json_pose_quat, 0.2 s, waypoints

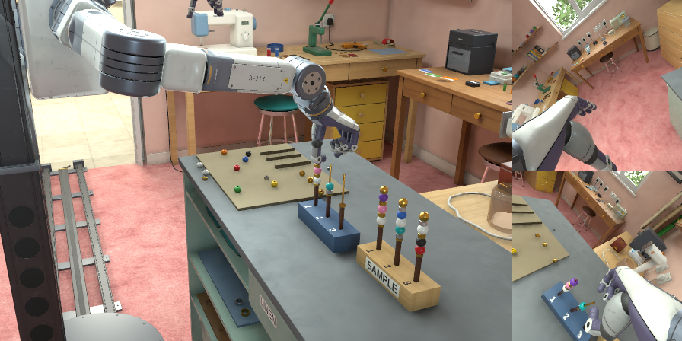R 520 -473 169, 0 0 -100, 96 29 0, 16, tips 17 25 107, 17 68 108, 6 43 74, -10 40 66, -22 39 59. L 500 375 385, 0 0 -100, -96 -29 0, 96, tips 15 12 123, 21 -106 124, 4 -106 125, -13 -107 122, -28 -104 102. Base. Camera -22 -1452 591, 33 87 -37, 93 -36 0
{"right": {"position": [0.520, -0.473, 0.169], "rotation": [0.002, 0.594, 0.805, 0.002], "gripper": 0.016, "thumb": [0.017, 0.025, 0.107], "index": [0.017, 0.068, 0.108], "middle": [0.006, 0.043, 0.074], "ring": [-0.010, 0.040, 0.066], "little": [-0.022, 0.039, 0.059]}, "left": {"position": [0.500, 0.375, 0.385], "rotation": [0.001, 0.802, -0.597, 0.000], "gripper": 0.096, "thumb": [0.015, 0.012, 0.123], "index": [0.021, -0.106, 0.124], "middle": [0.004, -0.106, 0.125], "ring": [-0.013, -0.107, 0.122], "little": [-0.028, -0.104, 0.102]}, "base": [0.000, 0.000, 0.000]}

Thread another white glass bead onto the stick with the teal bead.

{"right": {"position": [0.509, -0.438, 0.185], "rotation": [0.002, 0.560, 0.829, 0.001], "middle": [0.007, 0.043, 0.074], "little": [-0.021, 0.039, 0.059]}}
